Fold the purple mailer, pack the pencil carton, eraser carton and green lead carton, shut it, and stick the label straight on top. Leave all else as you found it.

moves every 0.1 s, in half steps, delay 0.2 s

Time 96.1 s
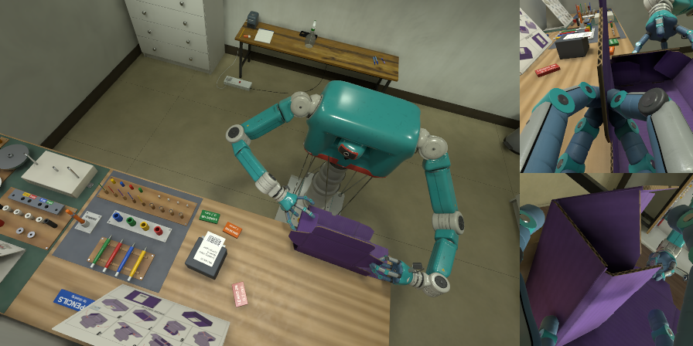C558 R567750356577546455529413461116t500435623i565500623m500564623r429500622e495736445 L620731304405500532525439575000t500507622i508500622m500493623r492500623e712735347

R506500506496502501500r506500501 Lt499482487i476498483m497530475r531498473
R506500506494502500500r505500501 Lt499482487i476498483m497530475r531498473
R506500506496502501500e497498508 Lt499482487i476498483m497530474r531498473
Lt499482487i476498483m497530474r531498473
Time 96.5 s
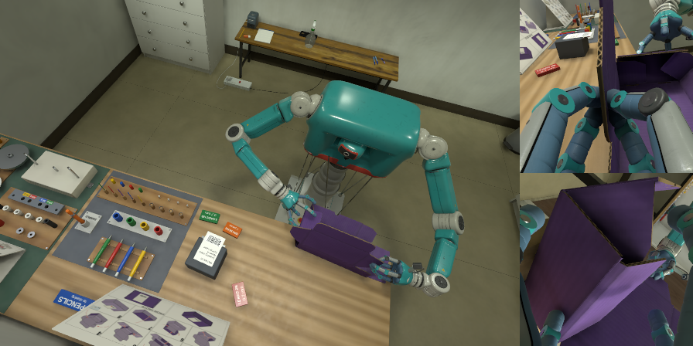C558 R568750357576544452528412463116t500435623i565500623m500564623r436500623e495737447 L620731304405500532525439575000t500507622i508500622m500493623r492500623e712736347

R502496501497500501500 Lt499482487i476498483m497530474r531498472
Rr502500500 Lt499482487i476498483m497530474r531498472
Rr501500500 Lt499482487i476498483m497530474r531498472
Lt499482488i476498484m497530475r531498473
